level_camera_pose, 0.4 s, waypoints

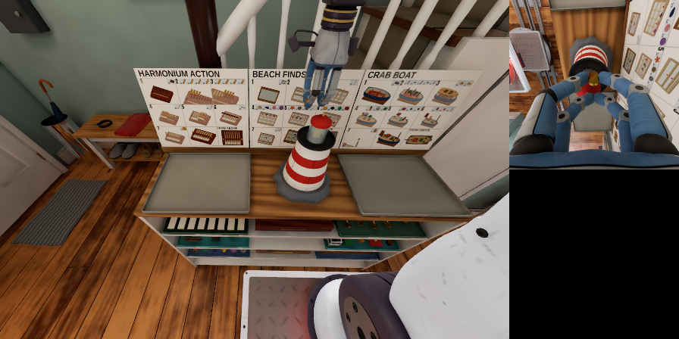R 159 223 437, -1 100 0, 1 0 100, 11, tips 19 -14 146, 18 13 146, -18 6 146, -18 -6 146. Base. Camera 552, 0 75 66, 100 0 0
R540556359499600500501500600011t500500500i500500500m500500500r500500500 B500500500

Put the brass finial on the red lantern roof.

R551555356500600499502501600000t500508497i500487495m500489495r500511495
